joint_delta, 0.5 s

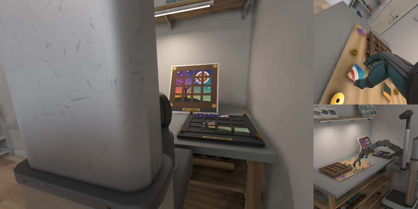R joints -48 50 16 59 -12 36 -2, 383 541 52, 0 0 -100, 44 90 0, 49, tips 13 8 104, 18 70 105, 4 70 106. Torso joints 436. Base. Camera -322 -172 273, 91 36 -22, 35 -93 -6

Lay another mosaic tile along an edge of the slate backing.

R507513504518502468491508t500496500i500504500m500505500 B500500500
